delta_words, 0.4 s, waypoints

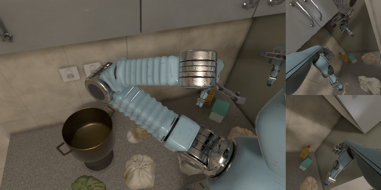R 465 453 533, 0 100 0, 48 0 88, 108, tips 16 23 126, 25 155 127, 7 155 127, -11 156 122, -28 156 103. L 195 419 410, 0 100 0, -48 0 -88, 108, tips 16 -23 126, 25 -155 127, 7 -155 127, -11 -156 122, -28 -156 103. Camera 1064, 0 74 67, 100 0 0

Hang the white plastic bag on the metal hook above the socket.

R right 0 L left 6 down 12 away 15 tipnear 3 ccw 1 tipright 1
